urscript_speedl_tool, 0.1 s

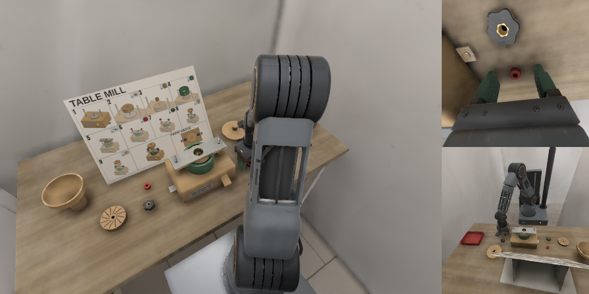R 108 636 476, 0 100 1, 86 0 51, 66. Base. Camera 662, 0 76 65, 100 0 0

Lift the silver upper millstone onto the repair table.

speedl(in_tool([0.000, 0.001, -0.206, 0.00, 0.00, 0.00]), a=5)
rq_move(76)
set_base([0.000, 0.000, 0.00])
